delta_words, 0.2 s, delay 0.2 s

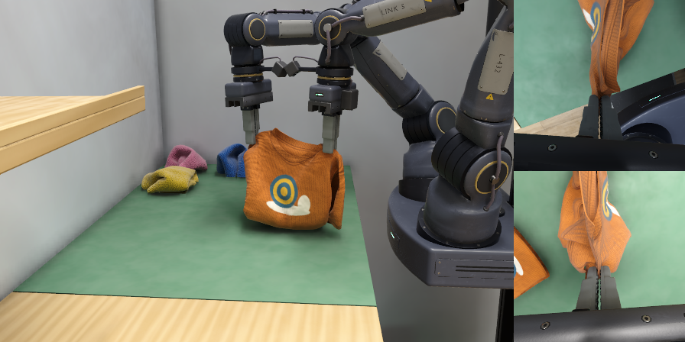R -14 220 1138, 4 100 -3, -56 0 -83, 3. L 138 219 1032, -4 100 3, 55 0 83, 2. Base. Camera 1192, 0 25 97, 100 2 0

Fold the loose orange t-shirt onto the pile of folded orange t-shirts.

R right 14 up 30 away 7 cw 13 close 3 L left 8 up 29 near 19 cw 13 close 1 B500500500
